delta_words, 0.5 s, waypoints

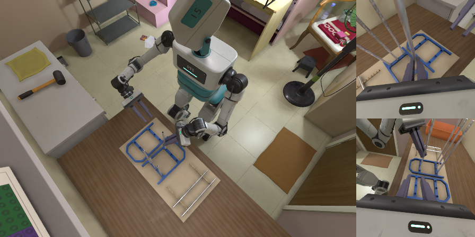R -173 989 467, 58 59 -56, -69 0 -72, 34. L -64 1013 321, -68 73 -11, -16 0 99, 8. Base. Camera 1162, 1 91 42, 100 -1 0

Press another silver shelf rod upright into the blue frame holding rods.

R right 0 L down 11 near 1 tipaway 0 close 8 B500500500
